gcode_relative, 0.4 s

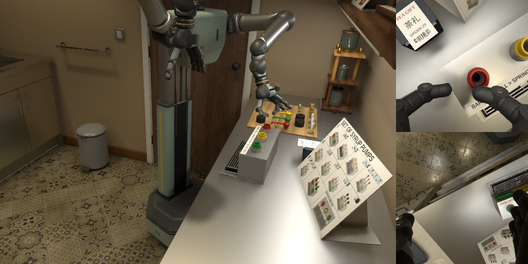R 449 -500 1319, 0 0 -100, 0 100 0, 126, tips 0 -75 145, 23 74 147, 0 74 147, -23 74 147. L 567 -47 1052, 46 -6 -88, -29 -95 -8, 24, tips 0 22 129, 23 -102 129, 0 -20 131, -23 -103 129. Base. Camera 1213 -1284 1626, -59 67 -44, 74 67 3

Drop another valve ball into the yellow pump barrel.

T1 G91 G1 X0.1 Y0.4 Z0.1
T2 G91 G1 X-29.8 Y92.5 Z-12.7 A1.2 B4.1 C10.4 S23.6
